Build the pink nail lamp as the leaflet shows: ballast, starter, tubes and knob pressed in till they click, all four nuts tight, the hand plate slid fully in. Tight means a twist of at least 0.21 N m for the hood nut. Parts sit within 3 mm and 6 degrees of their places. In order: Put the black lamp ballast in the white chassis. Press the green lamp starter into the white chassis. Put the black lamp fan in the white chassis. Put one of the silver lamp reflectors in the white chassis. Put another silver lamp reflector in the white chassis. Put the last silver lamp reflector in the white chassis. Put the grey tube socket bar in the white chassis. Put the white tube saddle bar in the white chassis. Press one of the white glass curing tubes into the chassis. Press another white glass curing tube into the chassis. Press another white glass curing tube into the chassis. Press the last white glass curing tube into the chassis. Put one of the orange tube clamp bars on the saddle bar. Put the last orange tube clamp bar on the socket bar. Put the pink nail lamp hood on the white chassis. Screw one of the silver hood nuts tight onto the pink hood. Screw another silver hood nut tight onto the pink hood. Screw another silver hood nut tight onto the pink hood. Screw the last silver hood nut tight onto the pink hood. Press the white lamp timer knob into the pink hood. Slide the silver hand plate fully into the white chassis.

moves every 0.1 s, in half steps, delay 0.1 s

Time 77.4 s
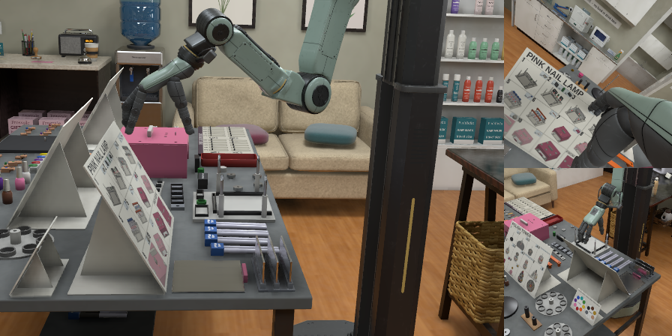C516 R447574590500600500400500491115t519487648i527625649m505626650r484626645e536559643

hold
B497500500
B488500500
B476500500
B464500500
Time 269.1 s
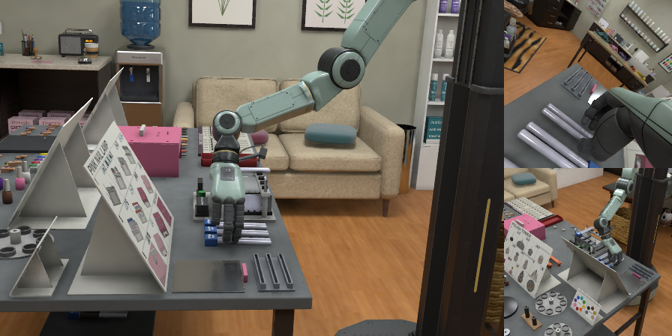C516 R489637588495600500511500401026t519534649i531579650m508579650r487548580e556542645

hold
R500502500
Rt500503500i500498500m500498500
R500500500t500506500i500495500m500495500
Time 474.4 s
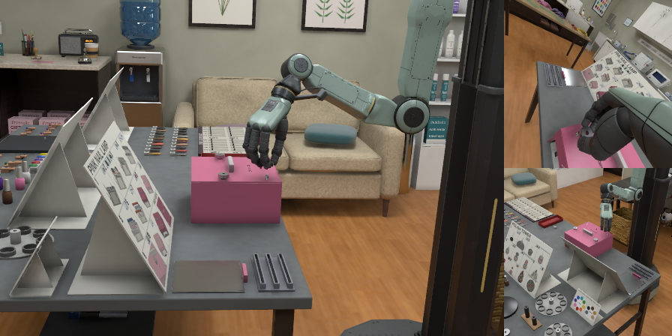C516 R512603631500600501436500424020t520536649i528575650m505575651r484569645e609574665

R500506498
hold
hold
hold
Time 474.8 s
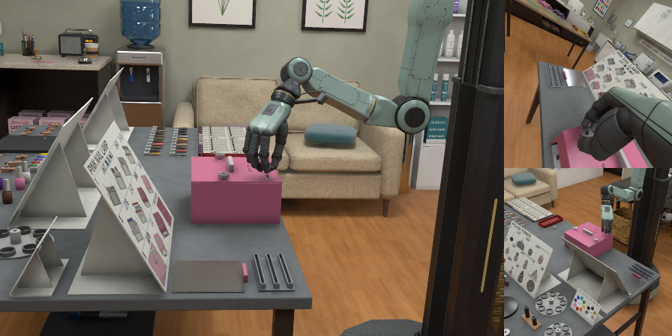C516 R513605630500600500436500423020t520536649i528575650m505575651r484569645e609574665

hold
Rt502515496
hold
hold
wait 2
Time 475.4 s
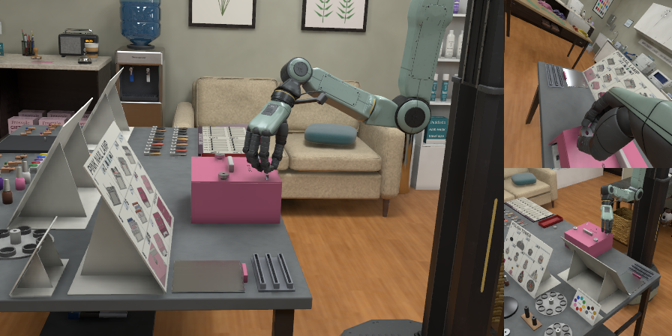C516 R512605630500600500436500423020t521536649i528575650m505575651r484569645e609574665

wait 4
R500504500
R498508498500500502500
R498508498
R498506500500500502500
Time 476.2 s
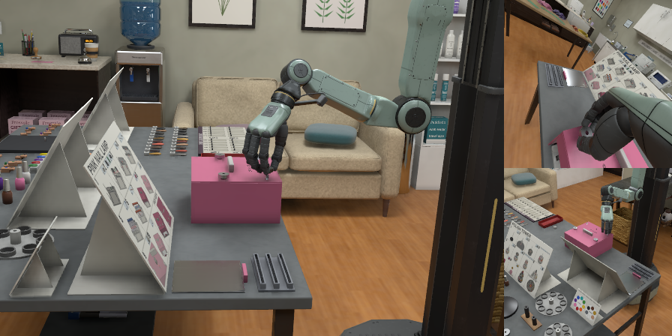C516 R512606629499600500436499423020t521536649i528575650m505575651r484569645e610574665

R496504500
hold
R500502498
R502502498
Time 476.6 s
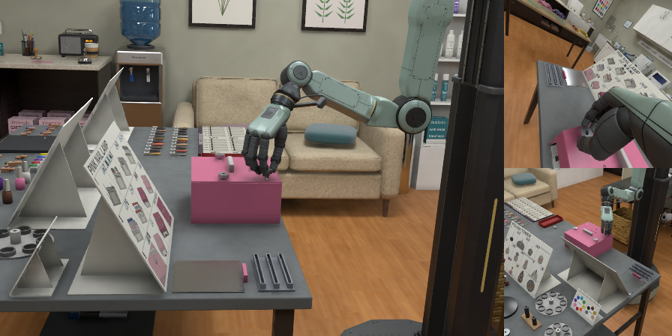C516 R512607629498600500436499423020t521536649i528575650m505575651r484569645e610574665

R504502500
Rt500515496
R502502502
R500502504
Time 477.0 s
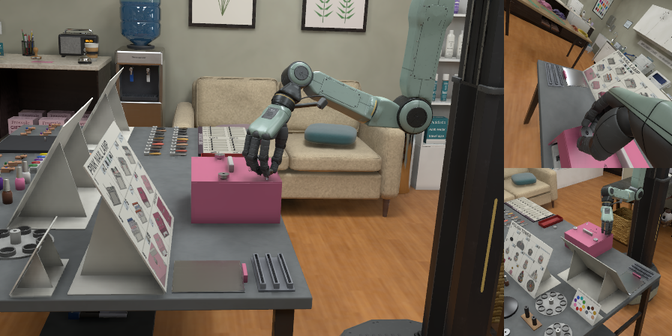C516 R512607629498600500436499423020t521536649i528575650m505575651r484569645e611574665

R496502502
R496500498
R498502498
R500504498
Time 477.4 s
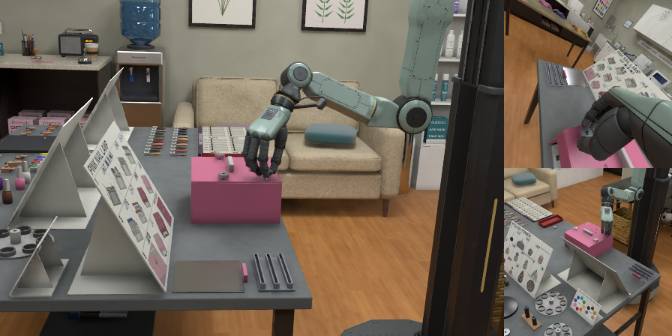C516 R512608629499600500436499423020t521536649i528574650m505575651r484569645e610574665

R502506498
R500506500
R500504500
hold
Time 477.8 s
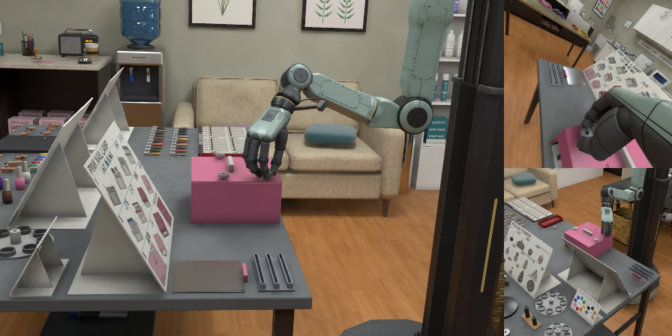C516 R512609629498600500436499423019t521536649i528574650m505575651r484569645e611574665

hold
R496502502500500498500t500508498i500496499m500496499
R496502502500502498500t500501500i500500501m500499500
R496502502500518498500t500499500i500501500m500501500r500501500
R496502502500536498500
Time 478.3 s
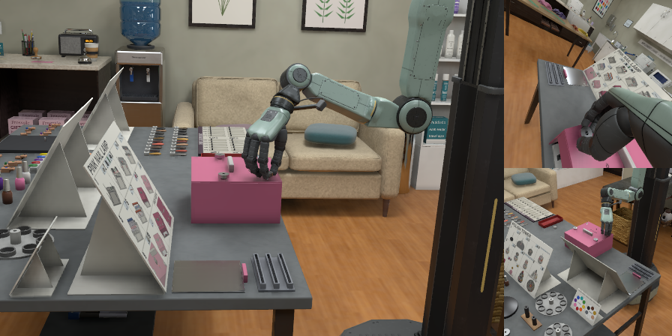C516 R512609629499600500436499424021t521535649i528575650m505575651r484569645e610574665

R498500502500542500500
R500500500500540502500
R502500500500538502500
R502500500500538500500t500503499i500498499
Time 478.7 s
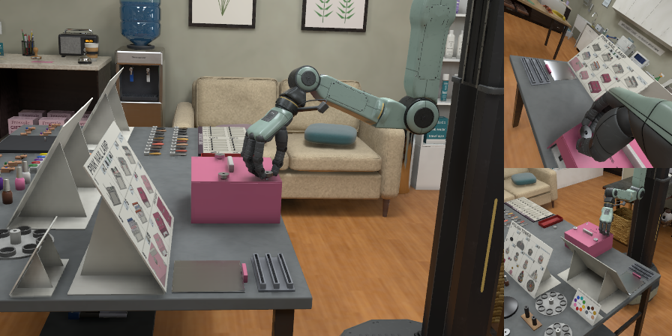C516 R511609630500600500416500446024t520533649i528577650m505575651r484570645e616574665

R500500500500536500500
R500500500500536500500i499497499
R500500500500536500500t501504500
R500500498500536500500t501505499i499499500m500498499r500503500
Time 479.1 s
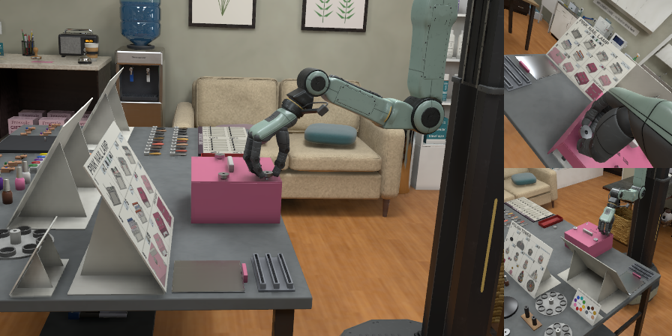C516 R511609630500600499404500472024t519533649i528576650m505576651r484570645e619574666

R500500500502536500500t501509498i500497499m500497498r500501500
R498500500502536500500t500507498m500497499r500499500
R498500500500536500500t500501500i500499500m500499500
R500498500500534500500t500498500i500501500m500501501r500499500
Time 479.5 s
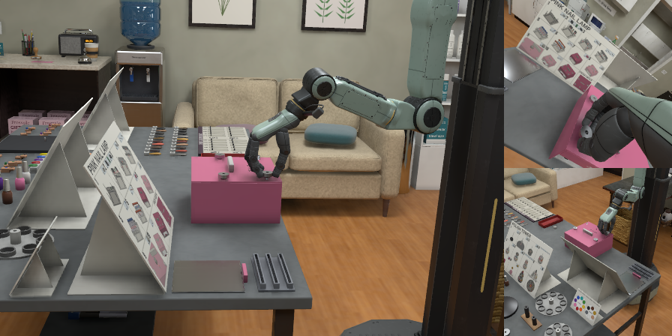C516 R512609630500600500400500500022t519534649i528576650m505574650r484571645e618574667

R500500500500522500500m500502500r500501500
Rt500498500i500501500m500502500r500502500
R500500502t500498500i500502500m500502500r500502500
Rt500496500i500504500m500504500r500504500
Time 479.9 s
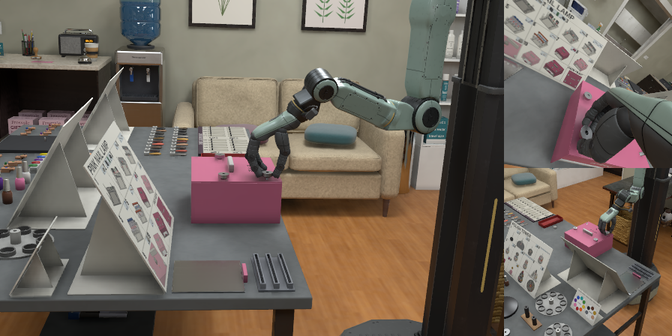C516 R511609630500600500401500517025t519532649i528577650m505576650r484571645e617574666

Ri500505500m500507500r500507500
Rt501498500r500510500
Rt501500500i499502500m500503500r500508500
R494498501r500505500
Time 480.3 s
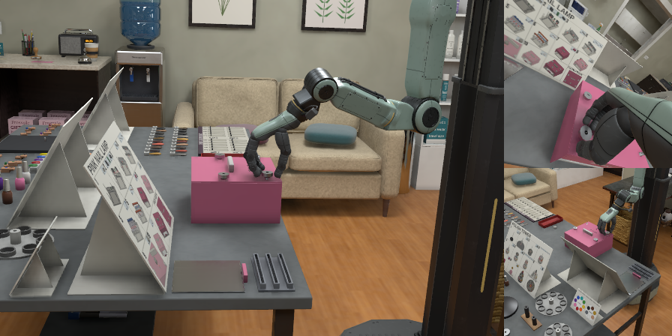C516 R511609630500600500401500517035t519528649i528582650m505583650r484578645e617574666

R486498503t500501500
R484498496
R485500488
R485500487t501505499
